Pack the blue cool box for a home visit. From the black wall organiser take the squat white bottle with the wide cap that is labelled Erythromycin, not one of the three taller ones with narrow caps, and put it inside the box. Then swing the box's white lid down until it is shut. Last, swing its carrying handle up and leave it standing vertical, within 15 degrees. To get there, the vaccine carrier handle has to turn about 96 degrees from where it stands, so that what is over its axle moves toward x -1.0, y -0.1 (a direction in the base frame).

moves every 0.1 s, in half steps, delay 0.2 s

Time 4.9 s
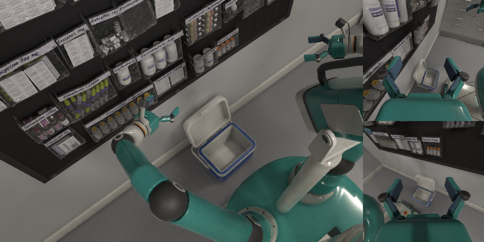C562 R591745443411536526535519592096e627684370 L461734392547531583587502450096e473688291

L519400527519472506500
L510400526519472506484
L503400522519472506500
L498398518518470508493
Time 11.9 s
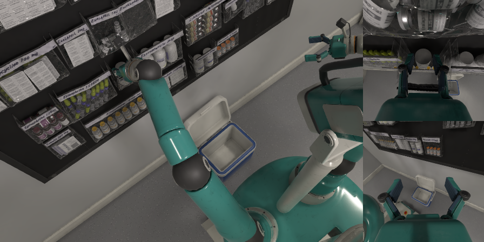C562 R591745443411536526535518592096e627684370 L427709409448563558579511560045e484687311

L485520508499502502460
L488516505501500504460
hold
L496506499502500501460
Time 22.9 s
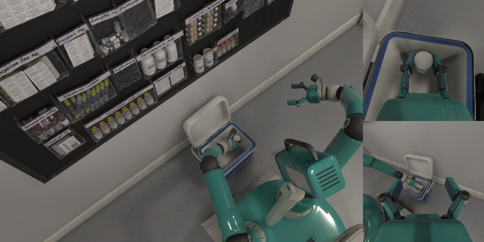C562 R591826443411536526535519592096e627765370 L534935434551567554573500432040e495835362

L500556500
L500538500
L500526500
L500520500
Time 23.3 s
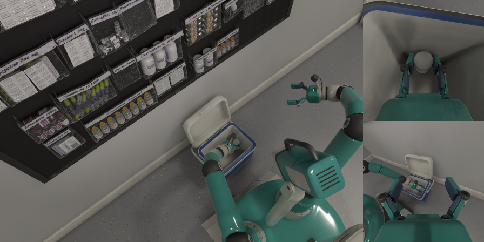C562 R591826443411536526535519592096e627765370 L534946435551567555573500432040e497848361

L500516500
L500516500500500500517
hold
L498508499
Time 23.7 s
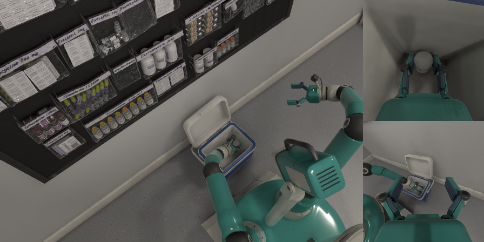C562 R591826443411536526535518592096e627765370 L534949435551566555573500432040e497853361

hold
hold
hold
hold
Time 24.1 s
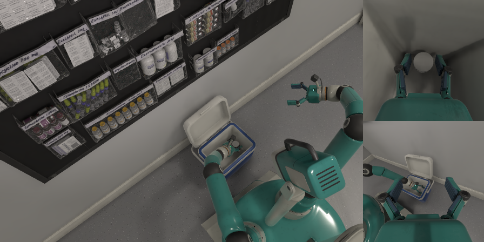C562 R591826443411536526535519592096e627765370 L534951435551567555573500432057e497854361

hold
L499476497
L495452494
L492432491
L488420486
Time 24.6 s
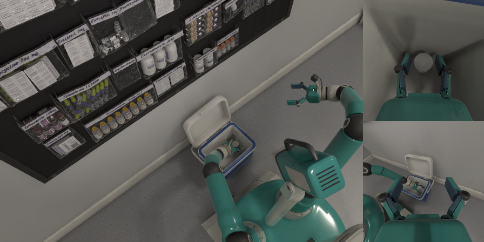C562 R591826443411536526535519592096e627765370 L533944434551567555573500432057e496848361

L481408479
L477404474
L474404471
L470406469
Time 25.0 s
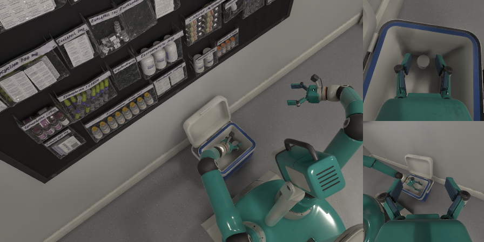C562 R591826443411536526535519592096e627765370 L528924429550567555574501432057e490828359

L457414465500500494500
L441422462503500490500
L432426462506500489500
L431426466506498487504
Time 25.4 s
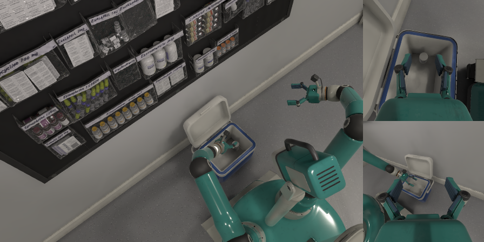C562 R591826443411536526535519592096e627765370 L519908423552564556574499433057e482810351

L430426469506498487500
L428426475507500490511
L427426479509502492500
L424428480511502493508
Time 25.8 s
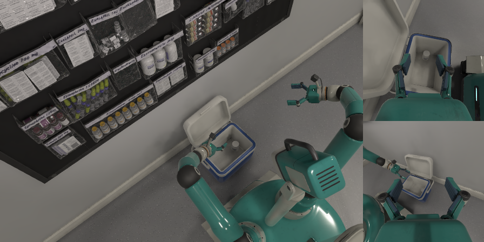C562 R591826443411536526535519592096e627765370 L504892416557556560575496433067e471801338

L419432485510502495500
L415438490507502498511
L411448495504502499500
L405462501503502503508
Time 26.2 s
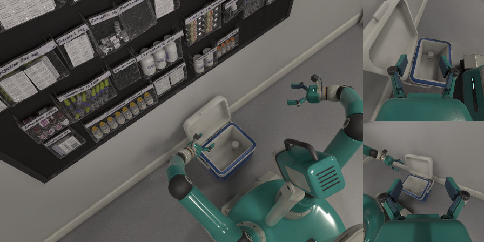C562 R591826443411536526535519592096e627765370 L486877412559550563574498432079e464796328

L405490516498500506500
L413516531495500509500
L436544543493498510500
L464560547493496508500
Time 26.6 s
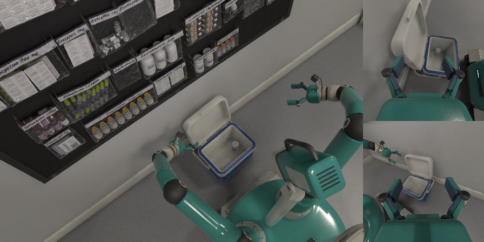C562 R591826443411536526535518592096e627765370 L465875416558553562573501432087e459802327

L487558542494496505500
L499542531497496503500
L503520516
hold
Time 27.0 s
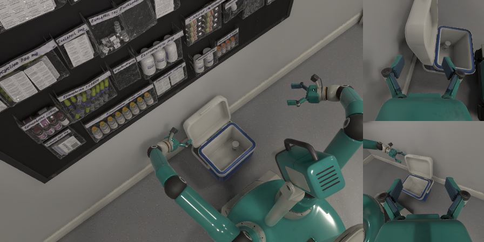C562 R591826443411536526535519592096e627765370 L460887425554558561574500433087e459815335

hold
R493518508493500502500 L510510514
R484540518486502504500 L523522526
R473562527480502504500 L531530533
